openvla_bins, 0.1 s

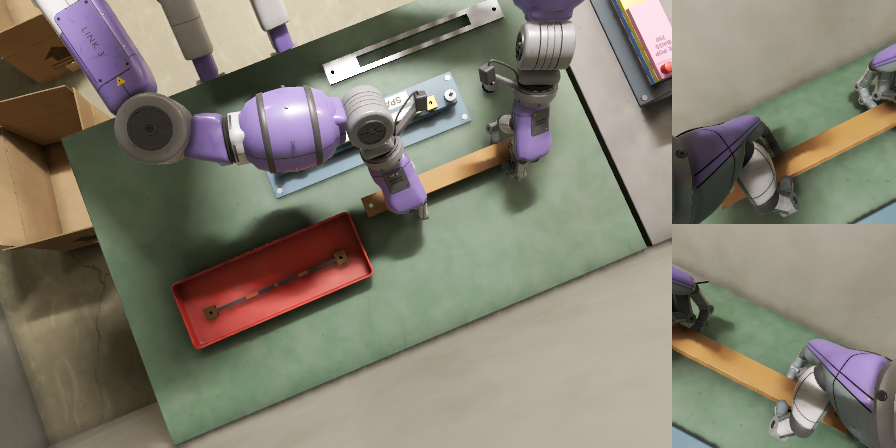R 132 -59 928, 18 1 98, 38 92 -8, 19, tips 17 23 107, 17 69 108, 6 43 65, -10 41 57. L 288 -123 934, -20 17 97, -38 -92 8, 19, tips 17 -23 107, 17 -69 108, 7 -44 64, -10 -41 57. Base. Camera 933, 1 -9 -100

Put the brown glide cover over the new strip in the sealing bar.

118 122 117 128 128 128 9 128 127 128 128 129 128 128 129 128 128 128 128 117 122 117 128 128 128 11 128 128 128 128 128 128 128 127 128 128 128 128 128 128 128
